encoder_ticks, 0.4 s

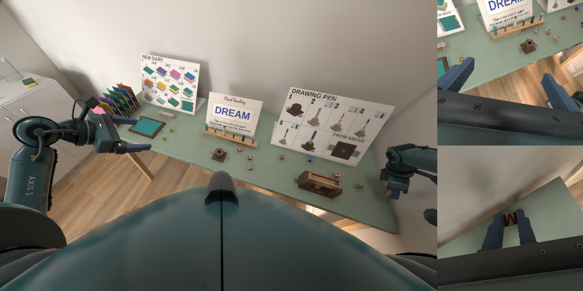R joints 63 65 -110 47 79 -64 -55, 316 -703 67, -34 -42 -84, -78 63 0, 22. L joints -2 36 18 126 -107 83 -38, 419 264 294, 53 -57 -63, -79 -59 -13, 110. Torso joints 508. Base. Camera 104 1 648, 61 1 -79, 1 -100 0
2763,2782,794,2584,2952,1319,1417,22,2030,2454,2249,3487,827,2992,1614,110,508,0,0,2048

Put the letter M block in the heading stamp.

2765,2775,802,2564,2966,1295,1424,0,2031,2454,2248,3487,827,2992,1614,110,508,0,0,2048
